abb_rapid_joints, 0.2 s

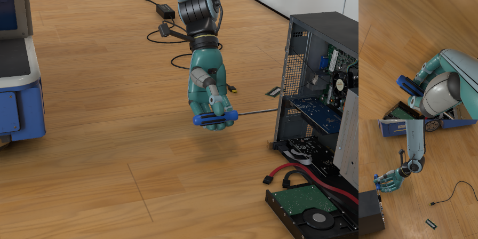R joints -91 97 30 26 -59 48 -43, 438 614 88, 97 1 -23, -23 -8 -97, 18, tips 18 39 148, 25 75 149, 5 73 149, -15 71 145, -33 70 130. Camera 1283 236 573, -83 29 -47, 32 95 3
MoveAbsJ [-90.7,97.3,30.0,26.3,-59.0,48.3,-42.9], vmax, fine, tool0;
g_MoveTo 17.8;
Set_thumb [18.2,38.5,147.9];
Set_index [25.4,74.8,149.5];
Set_middle [4.7,73.4,149.4];
Set_ring [-15.4,71.2,144.7];
Set_little [-32.6,70.2,129.9];

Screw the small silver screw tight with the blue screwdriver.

MoveAbsJ [-93.1,106.7,23.8,20.1,-63.0,58.3,-40.4], vmax, fine, tool0;
g_MoveTo 2.9;
Set_thumb [17.6,57.9,141.9];
Set_index [24.2,63.2,145.6];
Set_middle [5.4,66.4,147.1];
Set_ring [-15.4,68.7,143.8];
